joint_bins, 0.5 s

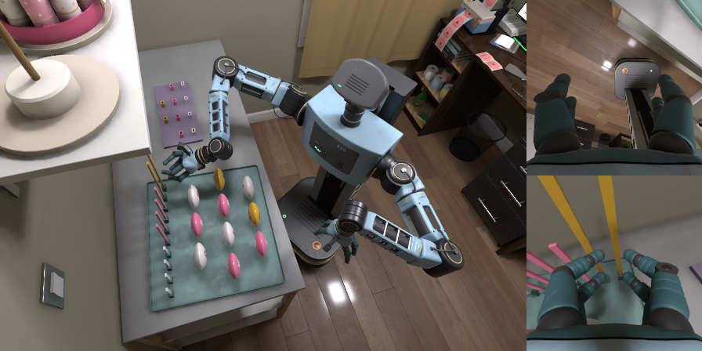R joints 124 61 -128 118 -143 82 20, 575 -374 156, 70 -54 -46, -65 -75 -12, 24, tips 19 -20 131, 19 20 131, -19 20 131, -19 -20 131. L joints 82 65 -59 131 -77 109 -23, 346 222 140, 0 0 -100, 0 -100 0, 112, tips 19 66 131, 19 -66 131, -19 -66 131, -19 66 131. Torso joints 550. Base. Camera 791 285 1157, -38 -35 -86, -71 70 3

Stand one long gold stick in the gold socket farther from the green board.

117 149 138 134 109 116 92 54 128 128 128 128 128 128 128 128 128 128 128 128 128 128 128 128 127 128 128 255 128 128 128 128 128 128 128 128 128 128 128 128 129 128 128 128
